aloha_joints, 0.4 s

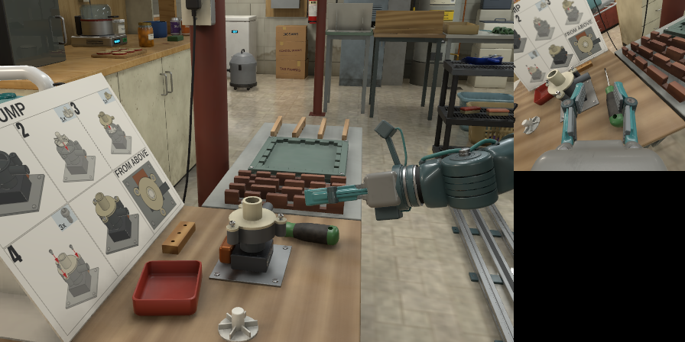R joints -36 81 63 63 -76 -47 -74, 731 301 90, 94 -19 -28, -27 -91 -31, 48. Torso joints 514. Base. Camera 678 1035 407, 20 -92 -35, -98 -21 0
[-0.634, 1.415, 0.063, 0.063, -1.330, -0.819, -1.288, 0.50, 0.514, 0.000, 0.000, 0.000]

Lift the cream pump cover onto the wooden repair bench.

[-0.589, 1.613, 0.089, 0.089, -0.706, -1.016, -1.423, 0.50, 0.514, 0.000, 0.000, 0.000]
